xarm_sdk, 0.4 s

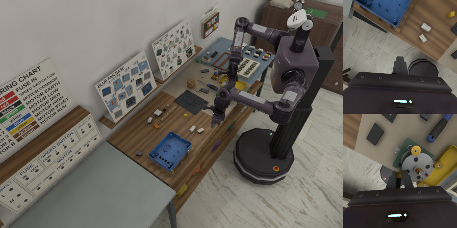R 392 -72 141, 0 0 -100, 9 -100 0, 19. L 512 375 237, 20 6 -98, -7 -99 -8, 0. Base. Camera 562 1321 1440, 14 -64 -76, -99 -14 -6
right.set_servo_cartesian([391.5, -71.6, 140.9, -179.8, 0.2, 5.0])
right.set_gripper_position(145)
left.set_servo_cartesian([511.7, 375.0, 236.9, -175.3, -11.0, -5.2])
left.set_gripper_position(0)
base.move(0.0, 0.0, 0.0)

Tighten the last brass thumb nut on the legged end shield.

right.set_servo_cartesian([392.2, -71.2, 140.2, -179.8, 0.2, 5.1])
right.set_gripper_position(260)
left.set_servo_cartesian([512.0, 375.0, 236.7, -175.3, -11.0, -5.2])
base.move(0.0, -0.1, 0.0)
